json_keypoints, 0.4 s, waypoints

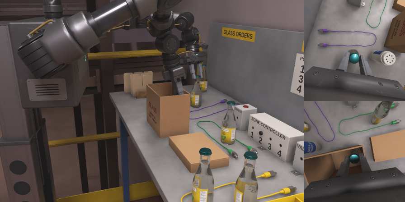R 500 -3 167, 26 5 -97, 20 -98 0, 30. L 650 291 161, 12 -36 -92, -95 -30 -1, 30. Base. Camera 286 -1029 504, 9 94 -33, 99 -10 0
{"right": {"points": [468.9, -9.0, 283.0, 494.8, 21.2, 167.1, 504.7, -27.6, 167.3]}, "left": {"points": [635.8, 334.2, 272.3, 626.5, 283.4, 161.2, 673.9, 298.5, 161.5]}, "base": [0.0, 0.0, 0.000]}

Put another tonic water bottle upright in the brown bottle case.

{"right": {"points": [469.8, -10.2, 281.1, 493.2, 27.7, 165.1, 506.1, -35.7, 165.0]}, "left": {"points": [636.2, 334.2, 273.1, 640.8, 287.9, 162.0, 659.9, 293.9, 162.1]}}
